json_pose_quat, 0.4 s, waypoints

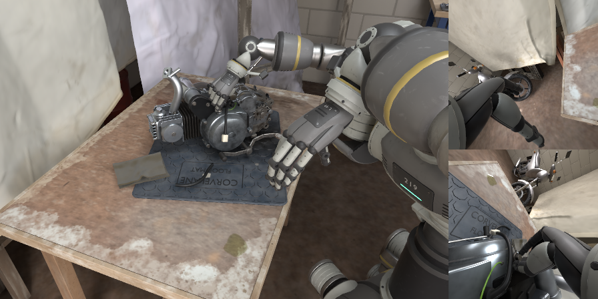R 370 -610 192, 22 -29 -93, 81 59 0, 5, tips 13 26 105, 13 51 106, 5 37 63, -8 34 56, -18 33 50. L 469 -50 392, 0 0 -100, -100 0 0, 81, tips 13 10 103, 18 -89 104, 3 -90 105, -11 -90 102, -24 -88 86. Camera 749 296 739, -32 -74 -59, -92 40 0
{"right": {"position": [0.370, -0.610, 0.192], "rotation": [0.164, 0.444, 0.877, -0.081], "gripper": 0.005, "thumb": [0.013, 0.026, 0.105], "index": [0.013, 0.051, 0.106], "middle": [0.005, 0.037, 0.063], "ring": [-0.008, 0.034, 0.056], "little": [-0.018, 0.033, 0.050]}, "left": {"position": [0.469, -0.050, 0.392], "rotation": [0.000, -0.708, 0.707, 0.000], "gripper": 0.081, "thumb": [0.013, 0.010, 0.103], "index": [0.018, -0.089, 0.104], "middle": [0.003, -0.090, 0.105], "ring": [-0.011, -0.090, 0.102], "little": [-0.024, -0.088, 0.086]}}

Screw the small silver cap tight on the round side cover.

{"right": {"position": [0.370, -0.610, 0.191], "rotation": [0.156, 0.478, 0.860, -0.087], "gripper": 0.000, "thumb": [0.013, 0.037, 0.102], "index": [0.014, 0.043, 0.104], "middle": [0.005, 0.037, 0.060], "ring": [-0.008, 0.034, 0.054], "little": [-0.018, 0.033, 0.048]}, "left": {"position": [0.470, -0.051, 0.392]}}
